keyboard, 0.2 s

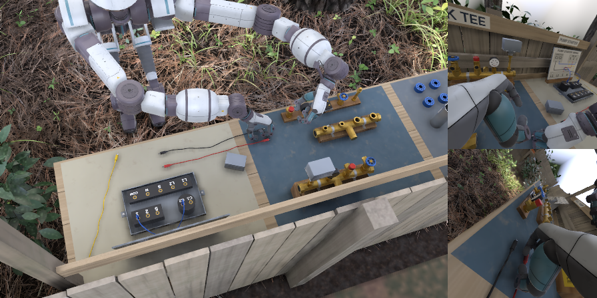R 280 1691 906, 13 89 -43, 96 0 29, 12, tips 24 35 133, 26 81 135, 9 55 93. L 408 1501 927, -66 74 -10, -15 0 99, 12, tips 24 -35 133, 26 -81 135, 9 -54 93. Base. Camera 1701, 6 89 45, 100 -6 0

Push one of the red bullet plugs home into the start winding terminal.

R> d1 f5 s5
